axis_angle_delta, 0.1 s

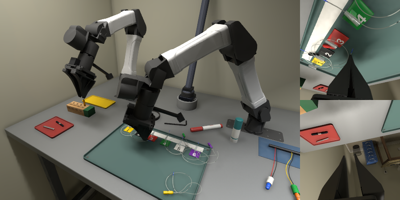R 360 -309 139, 62 -1 -78, 3 100 1, 19. L 347 -35 27, 11 -31 -94, 89 45 -4, 0. Camera 751 217 422, -77 -44 -46, -49 87 -1

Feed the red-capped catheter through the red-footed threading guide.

right position: 0.0 0.0 0.0; rotation: -0.15 0.19 -0.97 0.1; gripper: 1.9
left position: 0.0 0.1 0.2; rotation: 0.17 0.14 0.98 8.7
